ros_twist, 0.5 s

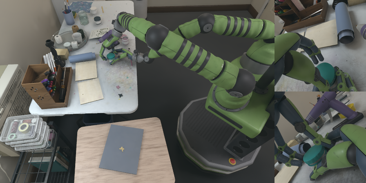R 773 374 756, 45 83 -33, 89 -45 10, 46, tips 16 20 149, 23 80 146, 6 82 146. L 782 364 790, 1 0 -100, -19 -98 0, 72, tips 15 3 145, 23 -84 144, 6 -84 144. Camera 45 892 1569, 42 -44 -80, -73 -68 -1

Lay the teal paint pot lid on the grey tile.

right_twist: {linear: {x: 0.000, y: 0.000, z: 0.000}, angular: {x: 0.00, y: 0.00, z: 0.00}}
right_gripper: {position: 0.031}
right_thumb: {thumb_x: 0.000, thumb_y: 0.000, thumb_z: 0.000}
right_index: {index_x: 0.000, index_y: 0.000, index_z: 0.000}
right_middle: {middle_x: 0.000, middle_y: 0.000, middle_z: 0.000}
left_twist: {linear: {x: -0.003, y: -0.003, z: -0.016}, angular: {x: 0.39, y: -0.07, z: -0.12}}
left_gripper: {position: 0.072}
left_thumb: {thumb_x: 0.000, thumb_y: 0.000, thumb_z: 0.000}
left_index: {index_x: 0.000, index_y: 0.000, index_z: 0.000}
left_middle: {middle_x: 0.000, middle_y: 0.000, middle_z: 0.000}
